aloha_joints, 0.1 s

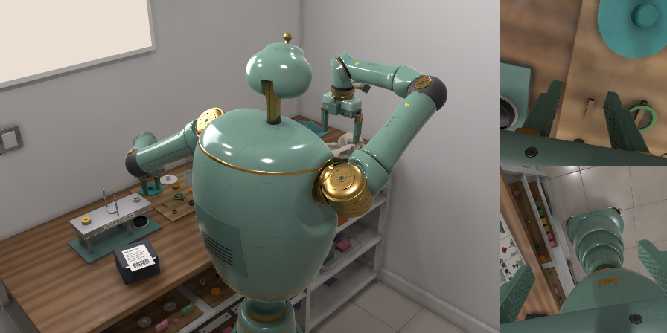R joints 126 9 -95 98 -90 104 -126, 347 26 446, 0 0 -100, 0 -100 0, 110. L joints -45 45 55 73 92 -95 68, 55 713 71, 0 0 -100, 100 0 0, 45. Torso joints 433. Base. Camera -783 -835 1113, 58 66 -48, 74 -67 -3
[-0.785, 0.779, 0.962, 1.274, 1.607, -1.663, 1.185, 0.41, 2.200, 0.153, -1.665, 1.712, -1.577, 1.809, -2.197, 1.00, 0.433, 0.000, 0.000, 0.000]

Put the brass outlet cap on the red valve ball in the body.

[-0.783, 0.780, 0.961, 1.272, 1.606, -1.662, 1.188, 0.41, 2.198, 0.154, -1.666, 1.714, -1.577, 1.808, -2.196, 1.00, 0.433, 0.000, 0.000, 0.000]
